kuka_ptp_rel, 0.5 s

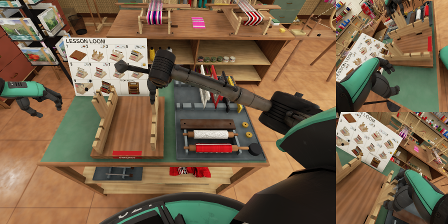R joints 43 39 -53 117 23 -92 78, 481 -116 1024, 5 13 -99, 94 -35 0, 40, tips 14 9 125, 15 82 125, 6 45 62, -10 43 56, -22 42 51. L joints 50 43 -38 73 87 -79 -59, 543 255 1007, 0 0 -100, -32 95 0, 44, tips 15 -17 124, 24 -76 125, 6 -77 125, -10 -40 66, -21 -39 60. Torso joints 376. Base. Head -20 51. Camera 81 -26 1428, 58 -22 -79, -35 -94 1

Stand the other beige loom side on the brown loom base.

R: PTP_REL {A1 0.62, A2 0.30, A3 -1.48, A4 -0.53, A5 0.02, A6 0.94, A7 0.94}
R: GRIP(24.9)
L: PTP_REL {A1 0.03, A2 0.07, A3 0.04, A4 0.14, A5 0.03, A6 -0.06, A7 0.10}
L: GRIP(44.8)
